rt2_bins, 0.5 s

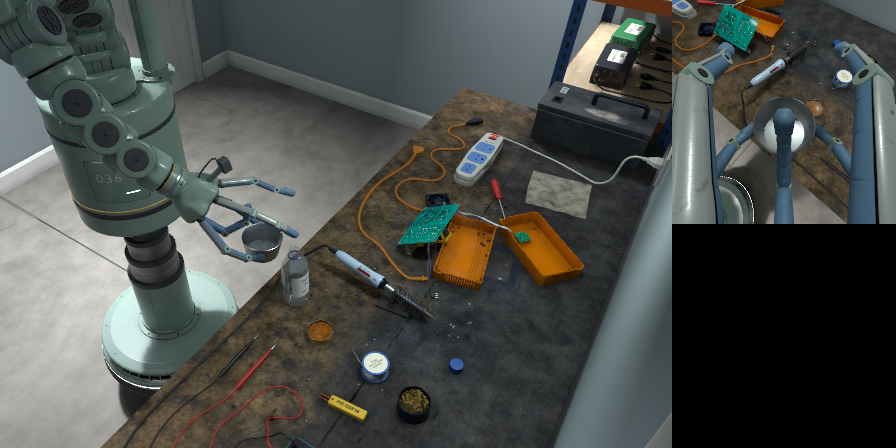R 438 304 206, 8 72 -69, 52 -62 -58, 109, tips 0 -100 191, 95 -31 192, 25 35 194, 23 -31 116, -40 -13 194. Camera 1261 266 969, -73 16 -67, 21 98 1

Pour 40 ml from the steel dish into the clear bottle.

0 171 187 128 139 126 129 123 128 128 128 128 128 128 128 128 128 128 128 128 128 128 128
